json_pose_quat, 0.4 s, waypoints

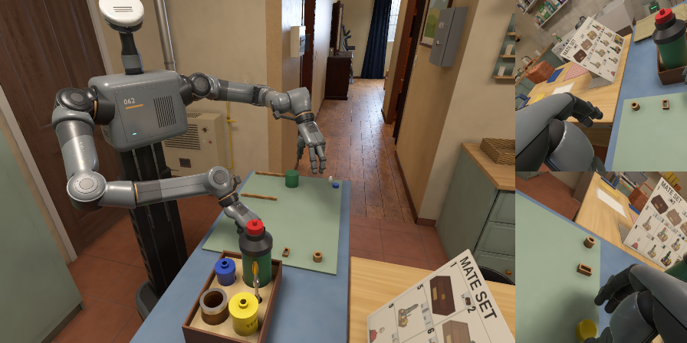R 561 60 60, 0 0 -100, 98 18 0, 44, tips 17 17 123, 26 77 125, 6 77 124, -13 40 67. L 580 323 244, 0 0 -100, -94 35 0, 96, tips 17 13 122, 29 -106 124, 6 -107 124, -13 -41 66. Base. Camera 1106 -380 663, -66 59 -46, 68 73 -4
{"right": {"position": [0.561, 0.060, 0.060], "rotation": [0.000, 0.642, 0.767, 0.000], "gripper": 0.044, "thumb": [0.017, 0.017, 0.123], "index": [0.026, 0.077, 0.125], "middle": [0.006, 0.077, 0.124], "ring": [-0.013, 0.040, 0.067]}, "left": {"position": [0.580, 0.323, 0.244], "rotation": [0.001, -0.572, 0.820, 0.002], "gripper": 0.096, "thumb": [0.017, 0.013, 0.122], "index": [0.029, -0.106, 0.124], "middle": [0.006, -0.107, 0.124], "ring": [-0.013, -0.041, 0.066]}, "base": [0.000, 0.000, 0.000]}

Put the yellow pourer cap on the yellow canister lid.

{"right": {"position": [0.561, 0.059, 0.050], "rotation": [0.007, 0.639, 0.769, 0.007], "index": [0.026, 0.078, 0.125], "middle": [0.006, 0.076, 0.125]}, "left": {"rotation": [0.000, -0.572, 0.820, 0.002], "thumb": [0.016, 0.013, 0.122]}}
